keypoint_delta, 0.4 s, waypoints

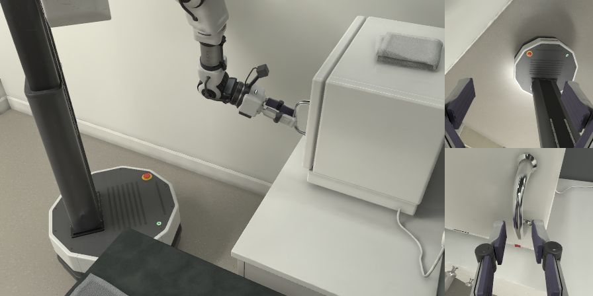R 164 646 928, 91 37 -17, -19 0 -98, 30. L -150 556 1681, 0 100 0, 30 0 -95, 96. Camera 1642, -1 63 78, 100 2 0

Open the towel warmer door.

R515501499499500498499500499 L500500500499500500499500500
